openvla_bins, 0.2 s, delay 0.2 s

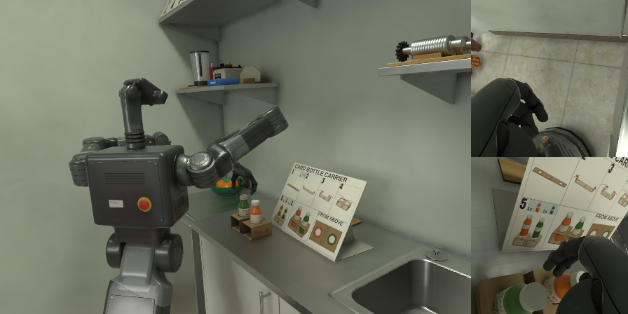R 35 149 1434, 3 98 17, 97 1 -23, 60, tips 15 10 124, 23 84 126, 7 84 125, -10 41 66, -21 39 59. L -369 126 1682, 47 88 7, 86 -43 -29, 18, tips 17 -24 106, 17 -70 108, 6 -44 74, -10 -40 66, -22 -39 60. Base. Camera 1507, -6 -98 -19

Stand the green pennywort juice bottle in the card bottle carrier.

120 100 113 128 128 126 159 128 128 128 128 128 128 128 128 128 128 128 128 128 128 128 128 128 128 128 128 128 47 128 128 128 128 128 128 128 128 128 128 128 128 128 128 128 128 128 128
